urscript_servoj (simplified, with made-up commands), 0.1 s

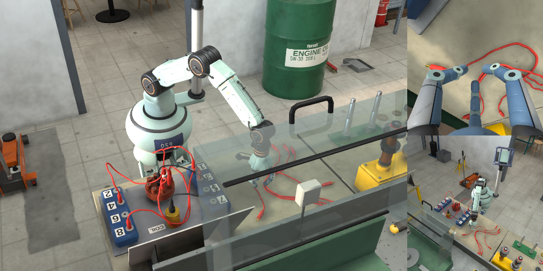R joints -24 44 81 -5 48 -86, 528 238 82, 1 0 -100, -39 92 -1, 32, tips 0 -24 147, 21 12 147, -20 12 147. Torso joints 282. Base. Camera 1617 -423 1280, -74 29 -60, 38 92 -3
servoj([-0.4141, 0.7686, 1.4084, -0.0823, 0.8368, -1.5061])
rq_move(198)
set_thumb([0.000, -0.024, 0.147])
set_index([0.021, 0.012, 0.147])
set_middle([-0.020, 0.012, 0.147])
set_torso([0.282])
set_base([0.000, 0.000, 0.0000])

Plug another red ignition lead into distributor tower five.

servoj([-0.4455, 0.6967, 1.4207, -0.0847, 0.9012, -1.3028])
rq_move(197)
set_thumb([0.000, -0.025, 0.147])
set_index([0.021, 0.011, 0.146])
set_middle([-0.021, 0.012, 0.147])
